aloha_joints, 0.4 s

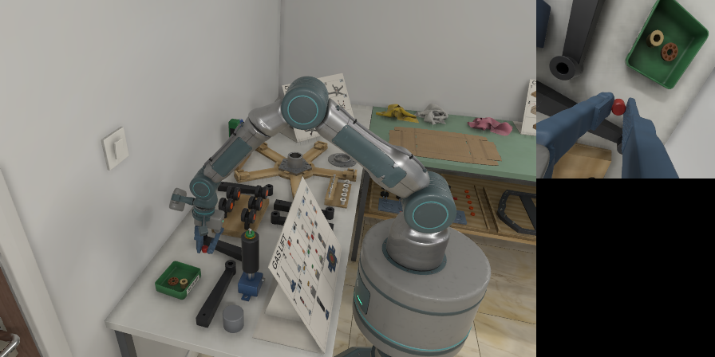R joints 11 48 92 1 33 88, 653 -121 62, 12 -2 -99, 98 -16 12, 20. Torso joints 164. Base. Camera 446 853 908, 0 -86 -52, -100 -1 1
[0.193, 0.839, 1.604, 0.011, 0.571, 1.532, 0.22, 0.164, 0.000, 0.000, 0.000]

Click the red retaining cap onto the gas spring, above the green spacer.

[0.162, 0.618, 1.726, 0.003, 0.676, 1.569, 0.10, 0.164, 0.000, 0.000, 0.000]
